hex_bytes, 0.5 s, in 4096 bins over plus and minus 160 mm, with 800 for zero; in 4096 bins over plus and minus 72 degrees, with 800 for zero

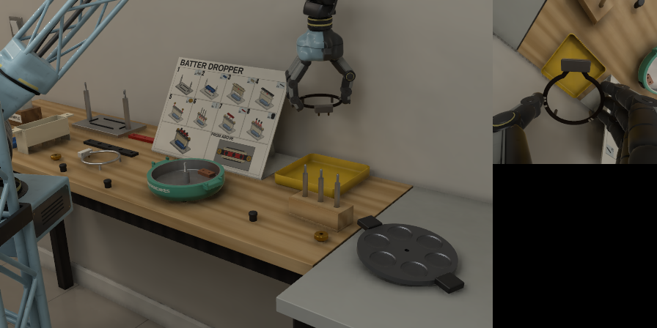R 172 410 1506, 1 100 9, -100 1 -3, 107, tips 0 -68 176, 30 53 178, 0 63 179, -30 57 178. Camera 636, -1 36 93, 100 3 0

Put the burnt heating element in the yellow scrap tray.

86D7B6DAD7CF813789652800800800800800800800800800800800800
